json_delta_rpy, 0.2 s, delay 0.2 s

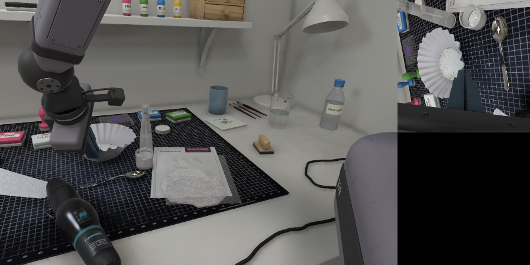R 619 -238 50, 25 -54 -80, -34 73 -60, 2. Camera 209 214 356, 30 -87 -40, -93 -35 5

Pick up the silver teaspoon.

{"arm": {"position": {"x": -2.3, "y": 1.0, "z": 28.1}, "rotation": {"roll": -9.4, "pitch": -1.4, "yaw": 1.5}, "grip": 0.04}}
